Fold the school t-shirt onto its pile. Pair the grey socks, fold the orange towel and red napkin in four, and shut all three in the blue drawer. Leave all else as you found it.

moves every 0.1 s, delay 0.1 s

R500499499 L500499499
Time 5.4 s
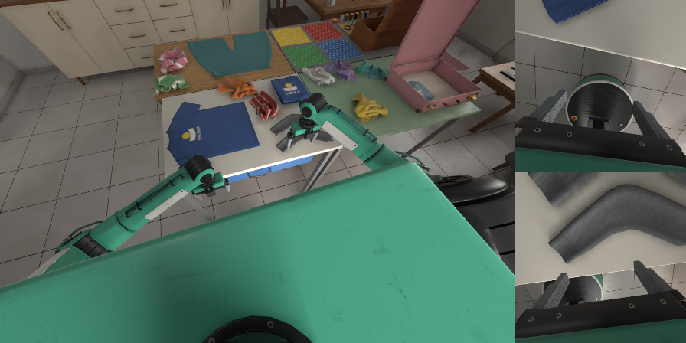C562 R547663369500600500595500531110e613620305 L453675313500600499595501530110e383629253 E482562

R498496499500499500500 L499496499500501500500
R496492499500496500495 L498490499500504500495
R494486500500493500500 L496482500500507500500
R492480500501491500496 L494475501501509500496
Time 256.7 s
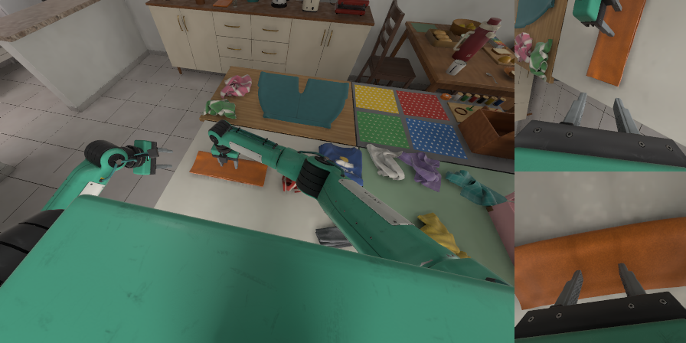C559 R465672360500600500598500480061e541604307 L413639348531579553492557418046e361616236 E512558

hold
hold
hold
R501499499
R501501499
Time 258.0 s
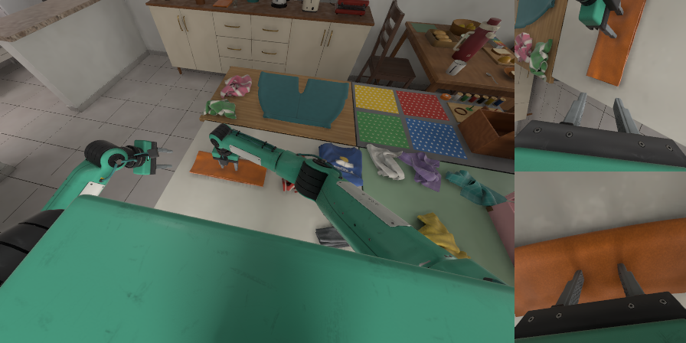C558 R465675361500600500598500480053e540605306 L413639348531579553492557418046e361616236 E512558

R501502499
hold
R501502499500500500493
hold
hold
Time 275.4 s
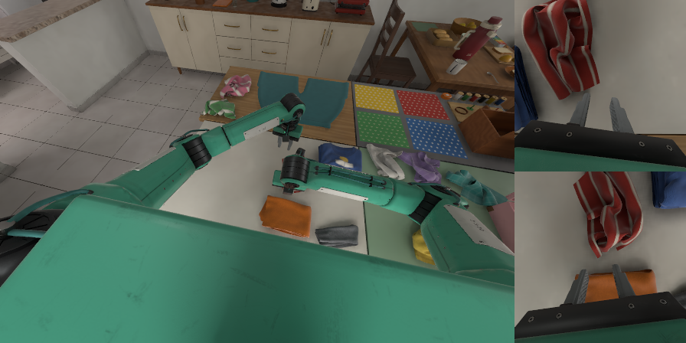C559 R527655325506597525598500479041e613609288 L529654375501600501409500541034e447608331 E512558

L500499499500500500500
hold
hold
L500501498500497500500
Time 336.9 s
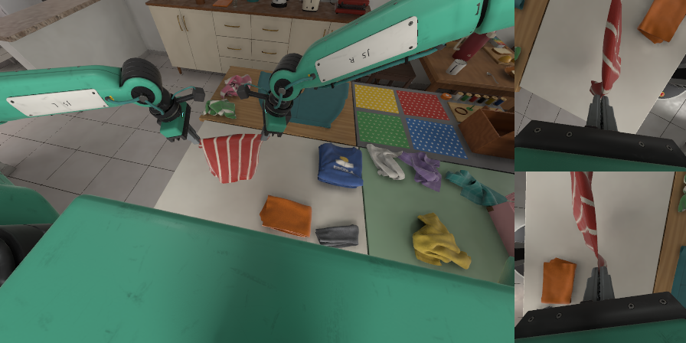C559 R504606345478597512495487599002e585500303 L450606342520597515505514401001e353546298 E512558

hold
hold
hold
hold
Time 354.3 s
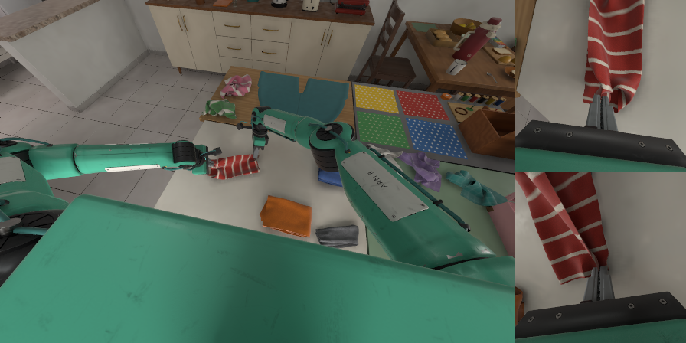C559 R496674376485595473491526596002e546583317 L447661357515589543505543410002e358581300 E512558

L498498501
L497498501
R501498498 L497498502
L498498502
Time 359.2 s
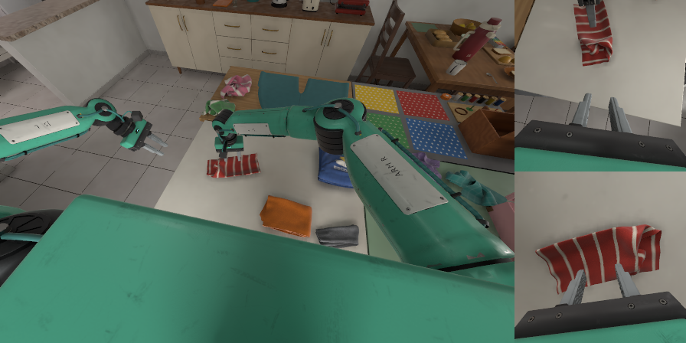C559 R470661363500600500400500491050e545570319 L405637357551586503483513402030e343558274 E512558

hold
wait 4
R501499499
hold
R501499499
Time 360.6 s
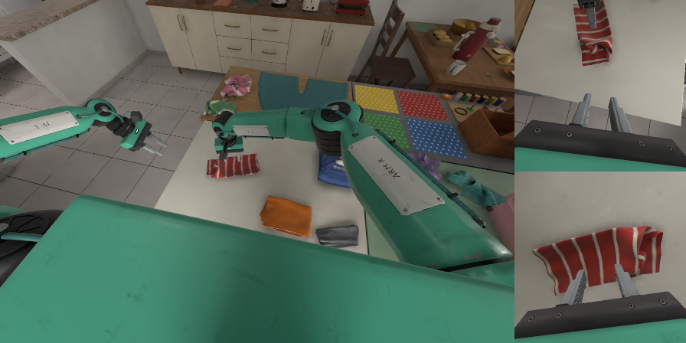C559 R470664363500600500401500490047e544572319 L405637357551586503483514402030e343558274 E512558

R501512499501501500500
R500512499
R500511499
R500511499500500500497
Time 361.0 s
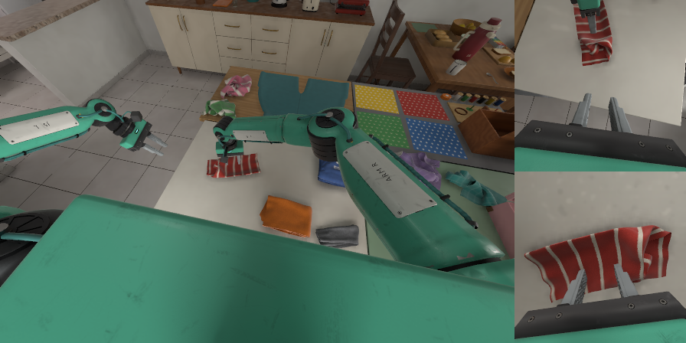C559 R470670363500600500400500491047e543575318 L405637357551586503483514402030e343558274 E512558

R501509499
R501506499500501500500e497511496
R501503499
hold
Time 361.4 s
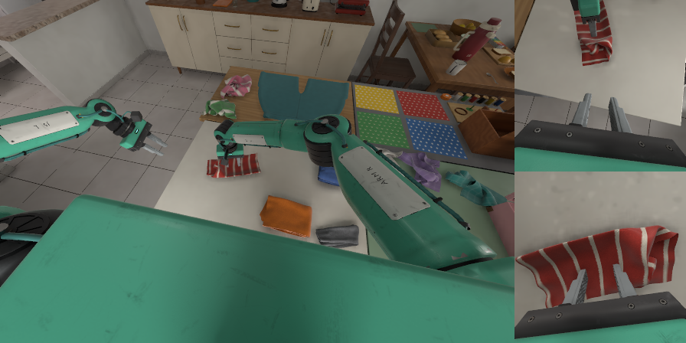C559 R470673363500600500400500491044e542578317 L405637357551586503483514402030e343558274 E512558

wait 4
R501499498
R501501498
R501502499
R501502499
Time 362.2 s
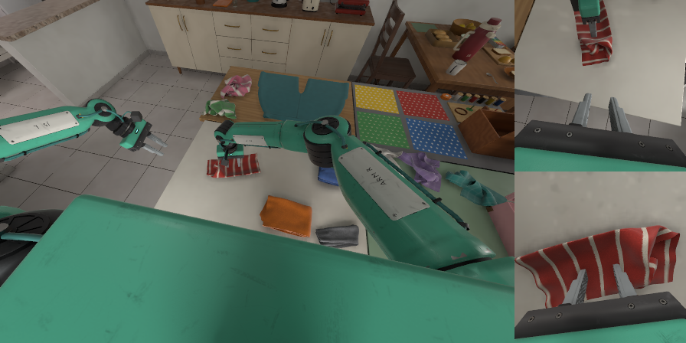C559 R470674363500600500400500491044e542580317 L405637357551586503483514402030e343558274 E512558

R501502499
R501502498
R501501498
R501501499
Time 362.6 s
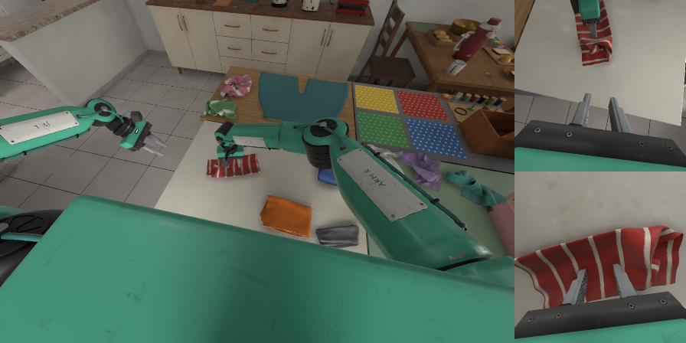C559 R470675363500600500400500491044e541580316 L405637357551586503483514402030e343558274 E512558

R501502499
R501502499
R501502499500500500494
R501502499
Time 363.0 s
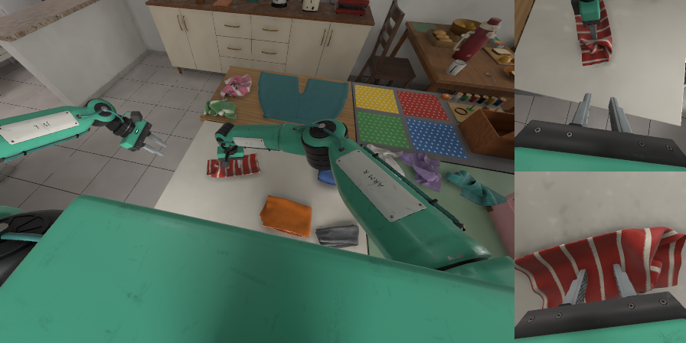C559 R470676363500600500400500491044e541581316 L405637357551586503483514402030e343558274 E512558

hold
hold
R501502499500500500490
R501502499500500500490
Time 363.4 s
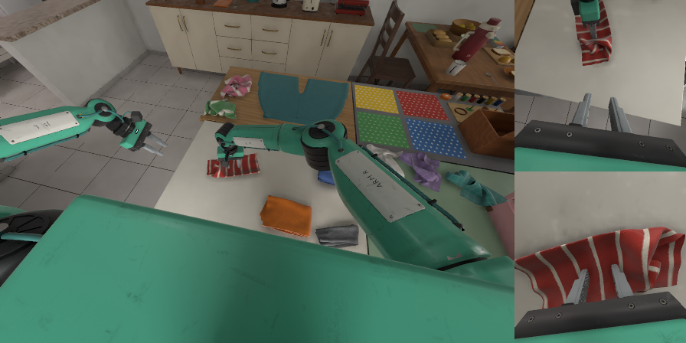C558 R470676363500600500400500491038e541581316 L405637357551586503483514402030e343558275 E512558

R501502498500500500503
hold
R501502498500500500492
hold
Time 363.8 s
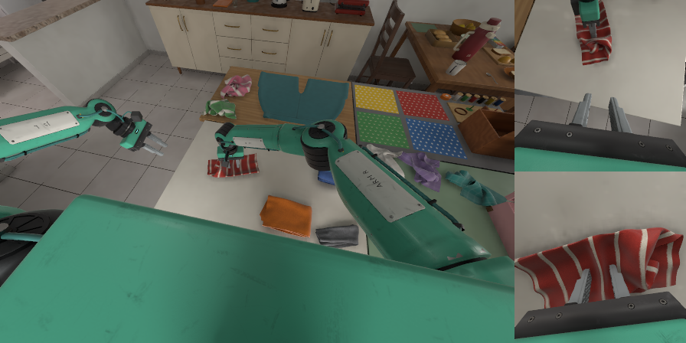C559 R470676363500600500400500491032e541581316 L405637357551586503483514402030e343558274 E512558

hold
hold
R501501498500500500493
hold
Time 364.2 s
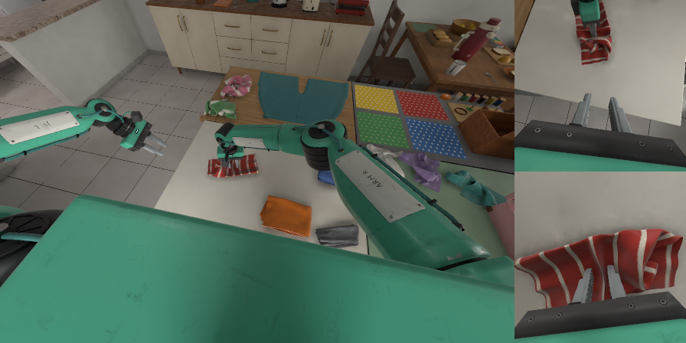C559 R470676363500600500400500491018e541581316 L405637357551586503483514402030e343558274 E512558

R501502499
hold
R502502498500500500493
hold
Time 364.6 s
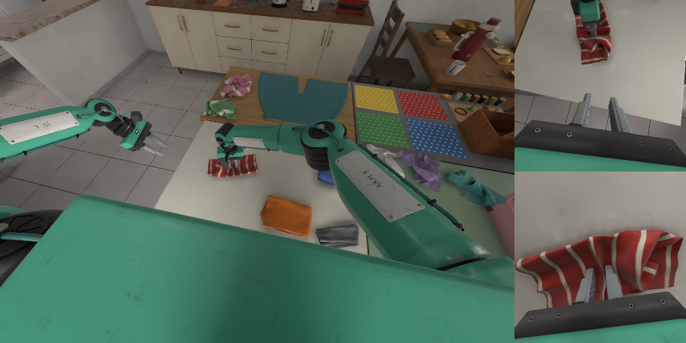C558 R470676363500600500400500491012e540581316 L405637357551586503483514402030e343558275 E512558

R501502499
hold
R501501499500500500494
R501502499500500500494
hold
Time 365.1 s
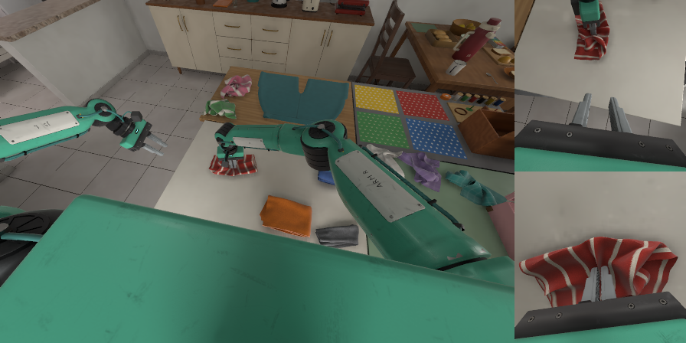C559 R470676363500600500400500491004e541581316 L405637357551586503483514402030e343558275 E512558

hold
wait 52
R501496499
R502493498
R502488498501500501495
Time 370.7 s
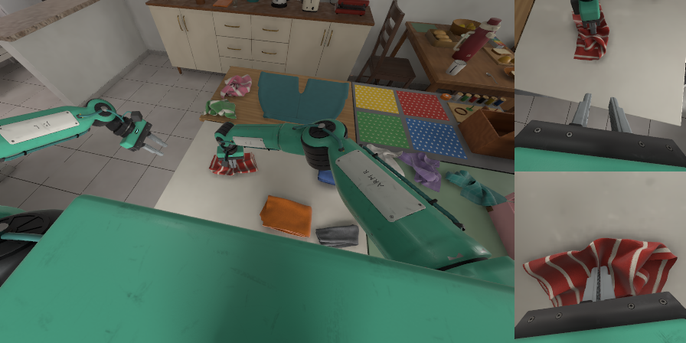C559 R470675363500600500400500491003e541580316 L405637357551586503483514402030e343558274 E512558

R501483498
R501477498
R500473498
R500473497
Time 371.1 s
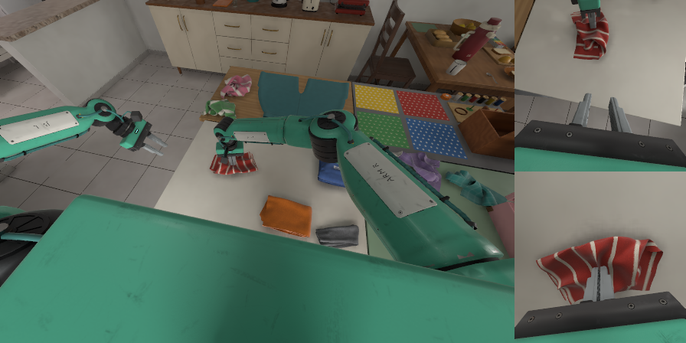C559 R470667363500600501400500491002e544576318 L405637357551586503483514402030e343558274 E512558

R500473497
R500473497
R499473496
R499473494500501500500
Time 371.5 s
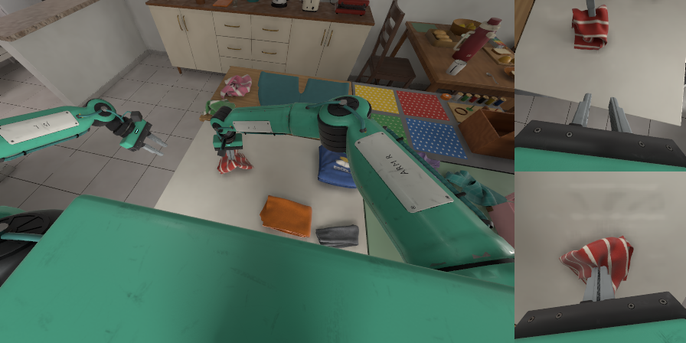C559 R470656362500600501400500491002e547568320 L405637357551586503483514402030e343558274 E512558

R498473493
R497474492500502500500
R495475490500503500500
R493477487500504500500
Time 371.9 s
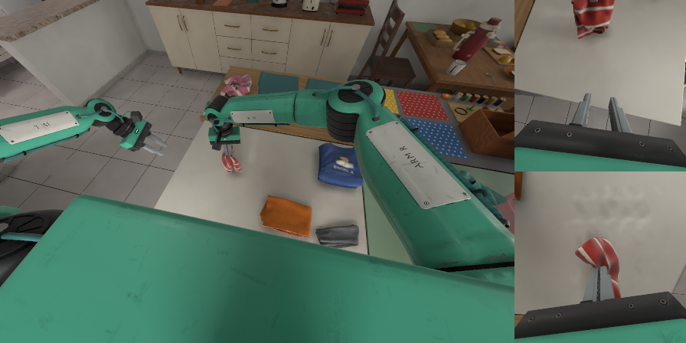C559 R468645359500600501400500494002e549561321 L405637357551586503483514402030e343558274 E512558

R492480485499504500500
R492484485499504500500
R493488486500504500500
R495491489500504500500
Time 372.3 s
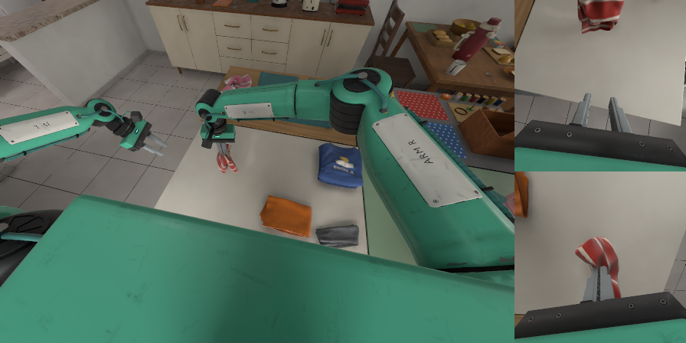C559 R465637354500600500400500500002e549555321 L405637357551586503483514402030e343558274 E512558

R496493492
R498496495500501500500
hold
hold
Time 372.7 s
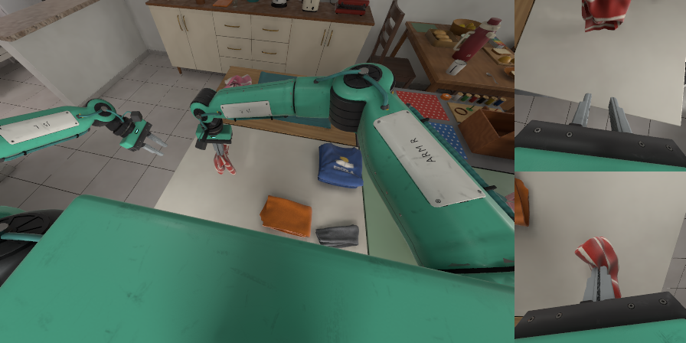C559 R463635351500600500400500503002e548553321 L405637357551586503483514402030e343558274 E512558

hold
hold
hold
R501499499
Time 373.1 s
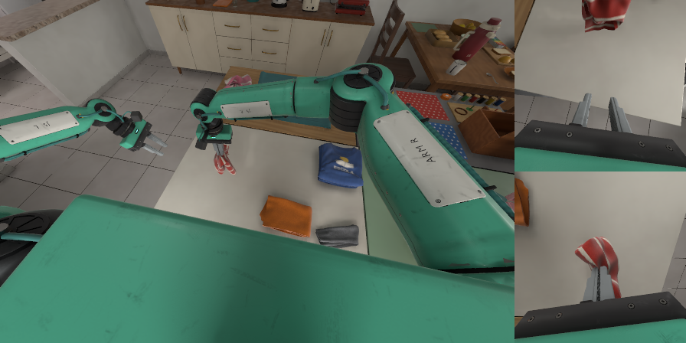C559 R463635351500600500400500503002e548553321 L405637357551586503483514402030e343558274 E512558

hold
R499499498500501501500
R497499496
R495500494500501500500
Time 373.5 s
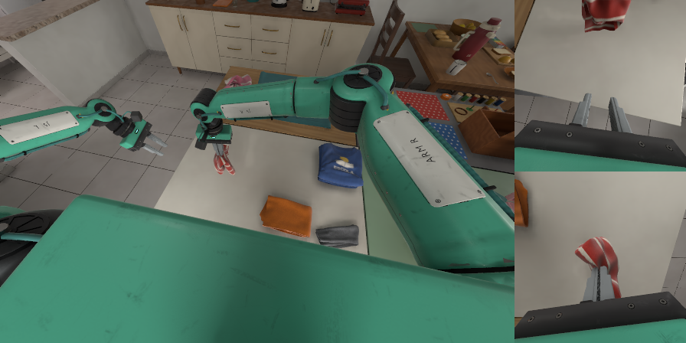C559 R463635351499600500400499504002e548553321 L405637357551586503483514402030e343558274 E512558

R493501492500502500500
R491501491501503501500
R490502490501503502500
R490503489500503502500
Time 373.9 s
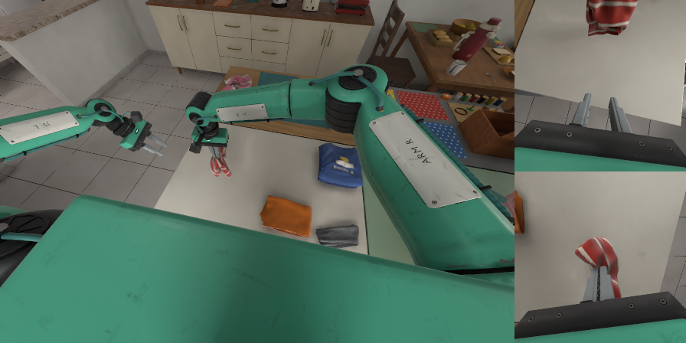C559 R458636347498600501400498508002e545554321 L405637357551586503483514402030e343558274 E512558

R490505489500504502500
R491505489500504502500
R492506489500503502500
R493507489501503503500
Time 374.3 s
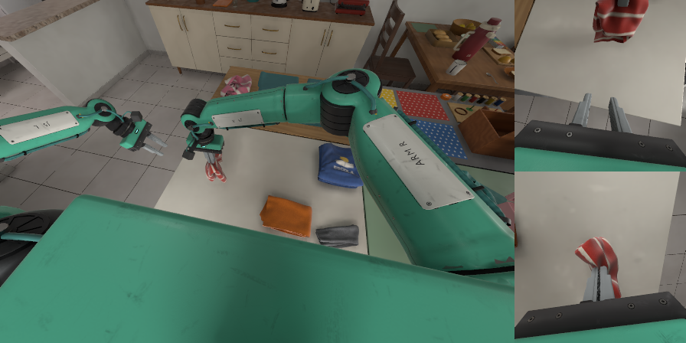C559 R454639343495600501401495513002e543556320 L405637357551586503483514402030e343558274 E512558

R494508488501504503500
R495508488500504503500
R496509489500503503500
R496510490501503503500
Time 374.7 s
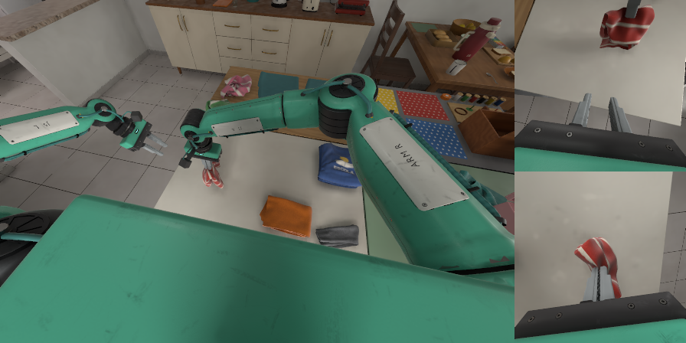C559 R451643338491600502402491518002e543558320 L405637357551586503483514402030e343558274 E512558

R497511491501503504500
R499511492501501505500
R502512494501500506500
R506510495501500507500
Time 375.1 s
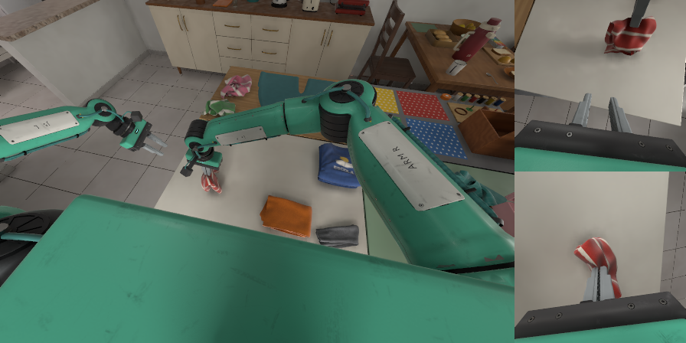C559 R450648335484599504403484520002e546561321 L405637357551586503483514402030e343558274 E512558

R509508496501500507500
R510508496502500507500
R511508496502500507500
R511507496501500507500
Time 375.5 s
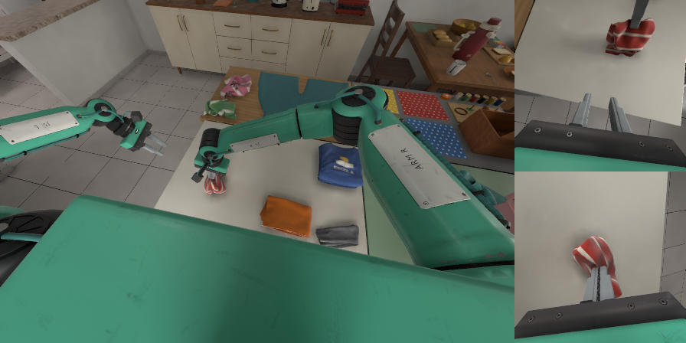C559 R454652334475597506405474520002e553563321 L405637357551586503483514402030e343558274 E512558

R511506496501500507500e519505500
R512506496501500507500e518504500
R512506496502500506500e519507499
R512507497502500506500e518508499
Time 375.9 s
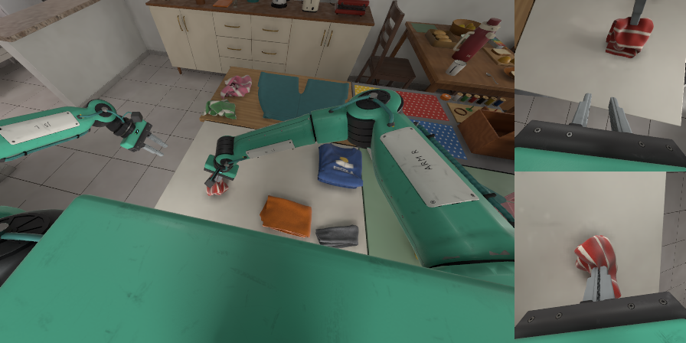C559 R459656333465593507409464519002e562565322 L405637357551586503483514402030e343558274 E512558

R512506497501500506500e520509498 L501498499
R512506497501500506500e520512497
R512507496501500507500e518510497
R512508496502500506500e519511496
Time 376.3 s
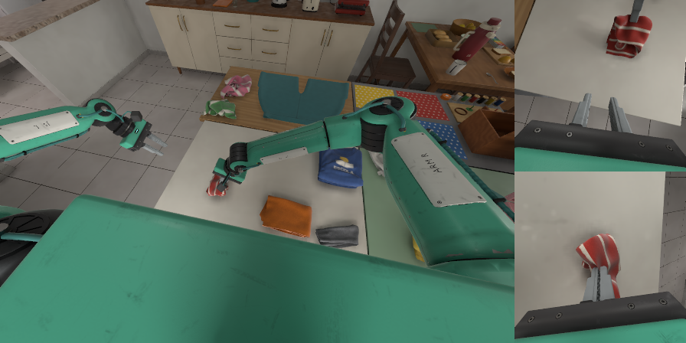C559 R464659332455589509413454519002e573570320 L405637357551586503483514402030e343558274 E512558

R511507496502500506500e517511496
R511507497501500506500e517512495
R511508497501500506500e518514494
R511507497501500505500e516513494
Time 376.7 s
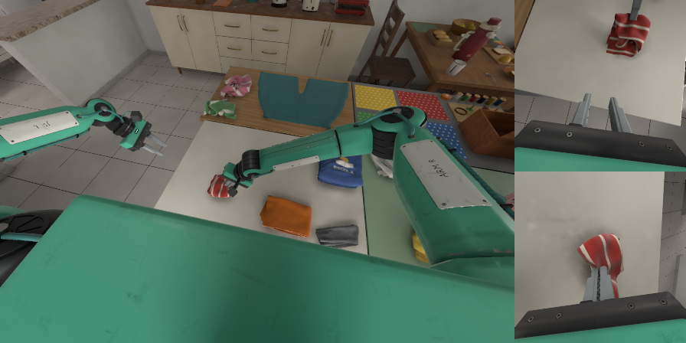C559 R469663331448584511417446518002e581575318 L405637357551586503483514402030e343558274 E512558

R511508496501500505500e515512494
R511508496501500505500e515513493
R511508497501500505500e515512493
R511508497501500504500e514511493
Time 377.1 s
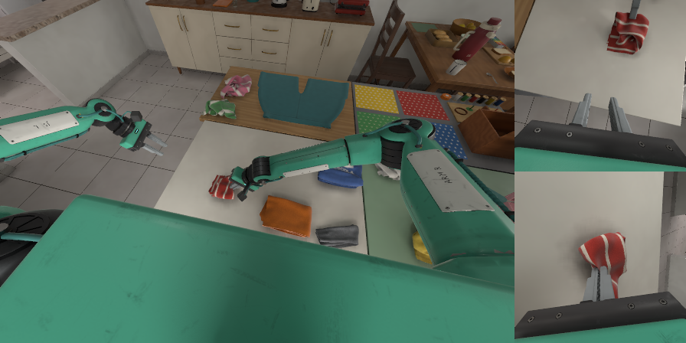C559 R473667330442580512422440517002e588581315 L405637357551586503483514402030e343558274 E512558

R511509497502500504500e513510493
R509508496501500504500e510511493
R508506497e509508494
R506504498501500502500e505504497
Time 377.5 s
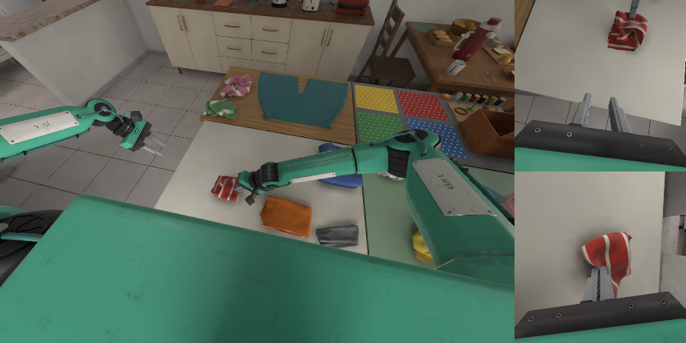C559 R477670329438577513424436516002e594586312 L405637357551586503483514402030e343558274 E512558

R505503498e503503498
hold
hold
hold
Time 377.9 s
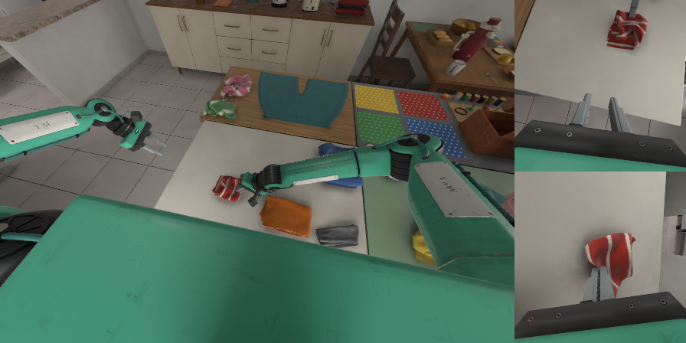C559 R478671329437576513425435516002e595586311 L405637357551586503483514402030e343558274 E512558

L504501497499500500500
L509503496499500499503
L514506494499501499500
L518508492498501500500
L522510490498501500500
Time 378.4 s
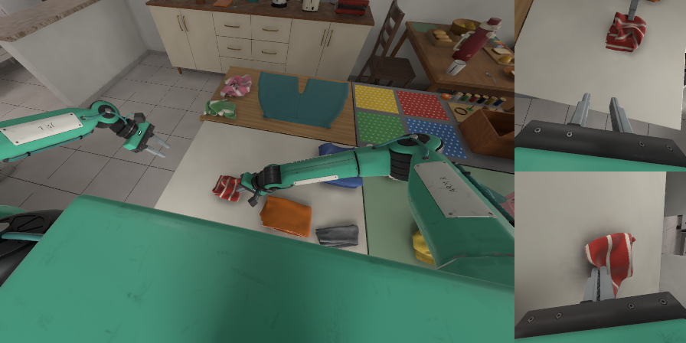C559 R478671329437576513425435516002e595586311 L409639356552585501482512402033e344559276 E512558

L525512489498500499503
L527513488497500499500
L527513488497501499503
L528513488498501499500
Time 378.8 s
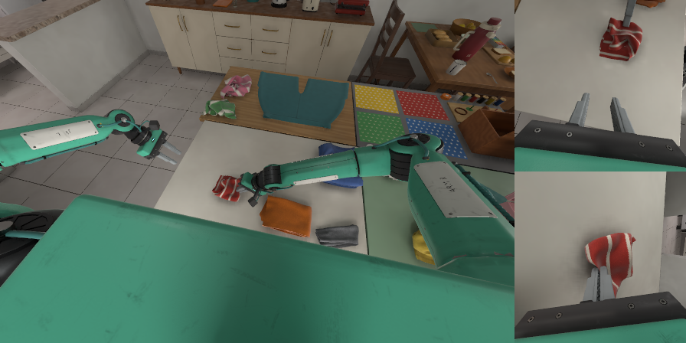C559 R478671329437576513425435516002e595586311 L418644352553585498482509402036e345562279 E512558

L527513488497501499500
L527513488497501498500
L527513488498501499504
L527512488498501499500
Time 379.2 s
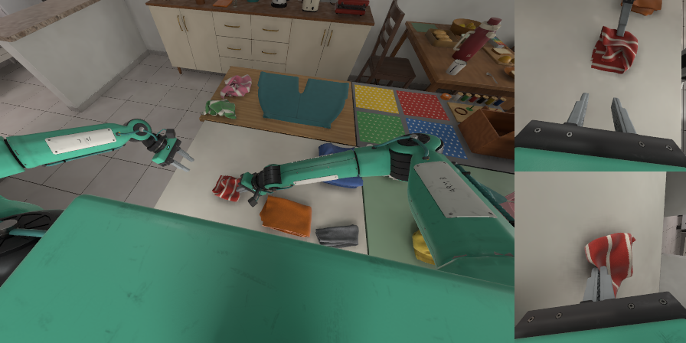C559 R478671329437576513425436516002e595586311 L432652346555583493480504402043e348568286 E512558

L526512488497501499500
L523511489497500499500
L520509492
L515506494499500499500
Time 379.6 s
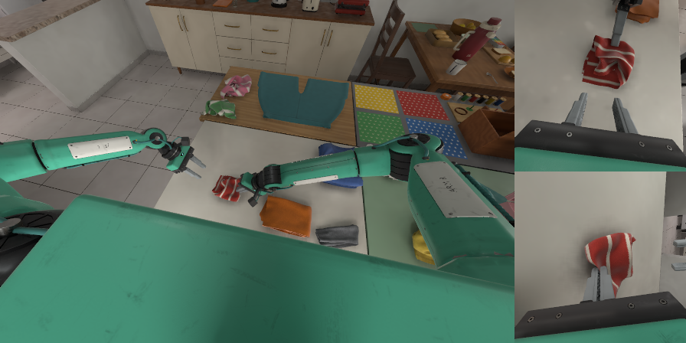C559 R478671329437576513425435516002e595586311 L442657342556582489480501402043e351573291 E512558

L510504495499501499503
L505502497
L502500498
hold
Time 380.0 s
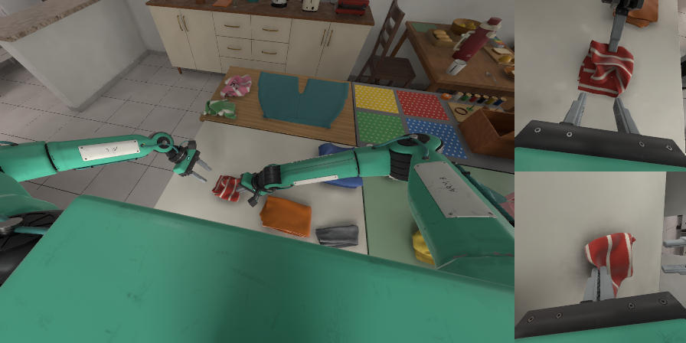C559 R478671329437576513425435516002e595586311 L446659341557582488479500402046e352574292 E512558

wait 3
L501499499
L503500499
L504502500
L504503500
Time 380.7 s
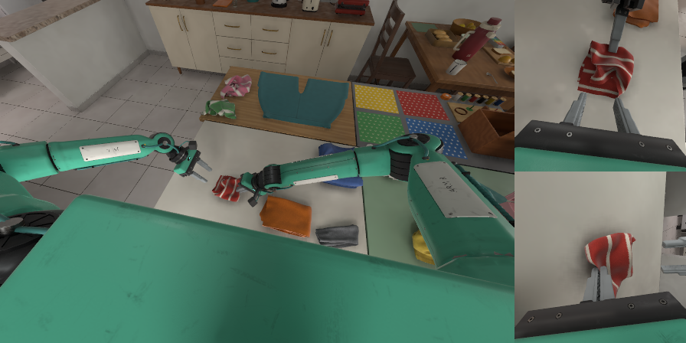C559 R478671329437576513425435516002e595586311 L447659341557582488479500402046e352574292 E512558

L505503499
L505503499e503500506
L505502499500500501500
L505502500
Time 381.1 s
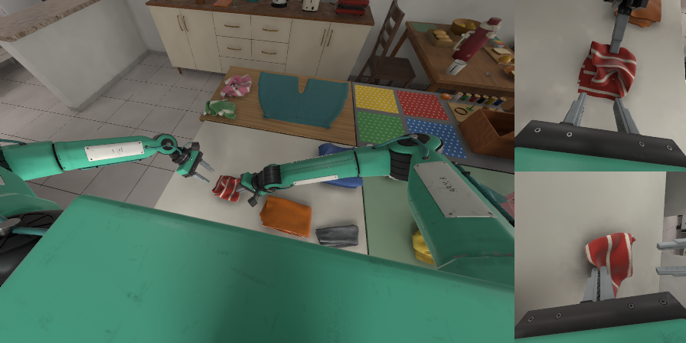C559 R478671329437576513425436516002e595586311 L449661341556582488479500402046e353575295 E512558

L505503499
L504503499
L504503499501499500500
L505503499
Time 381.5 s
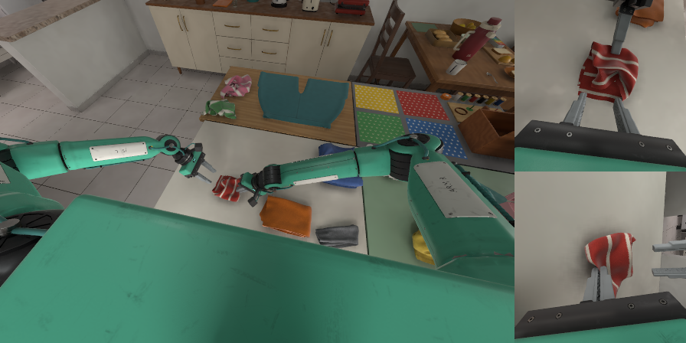C559 R478671329437576513425436516002e595586311 L450663341556582488479500402046e354576296 E512558

L505502499
L504502499
L505503499
L505503499
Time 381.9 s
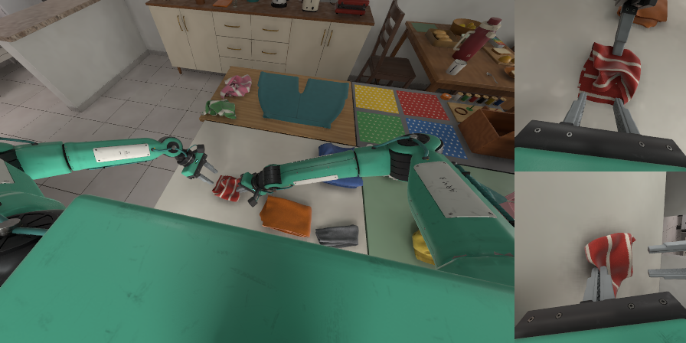C559 R478671329437576513425435516002e595586311 L452665341556582488480500402046e355578297 E512558

L504503499
L504503499
L505503499
L505503499
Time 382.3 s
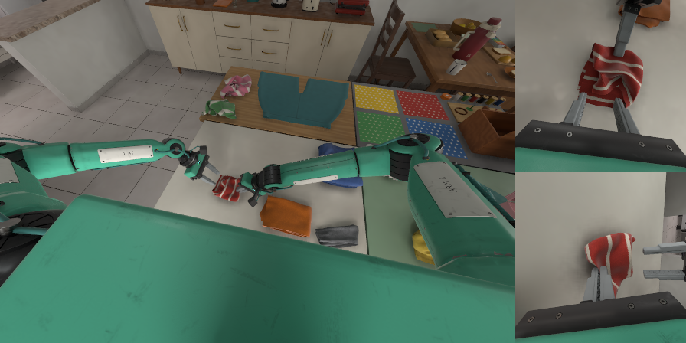C559 R478671329437576513425436516002e595586311 L454667341556582489480500402046e356579298 E512558

L504503498
L504503498
L505503498
L505503498
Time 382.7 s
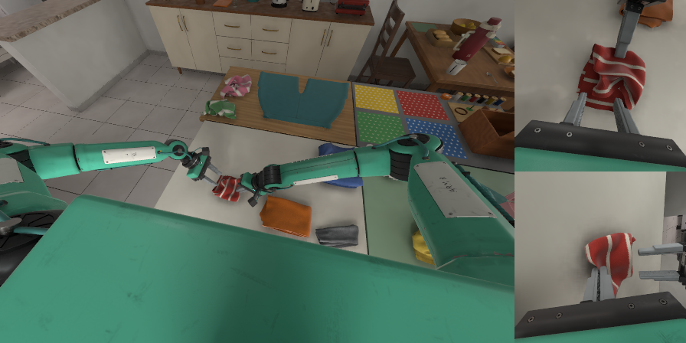C559 R478671329437576513425436516002e595586311 L456668341556582489480500402046e357581299 E512558

L504503498
L504503499
L505503499
L505503498
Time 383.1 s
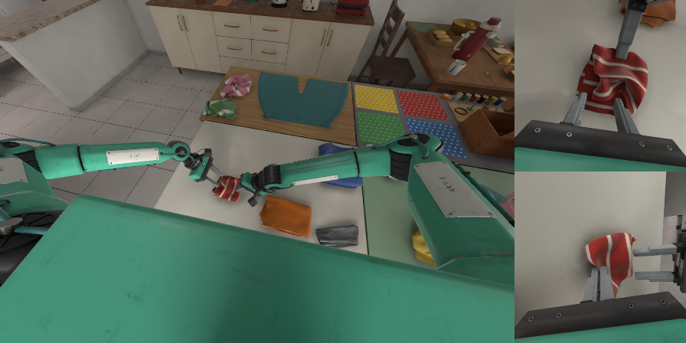C559 R478671329437576513425435516002e595586311 L457670341556582488480500402046e358582300 E512558

L504503498
L504503499
L504502499
L503501499
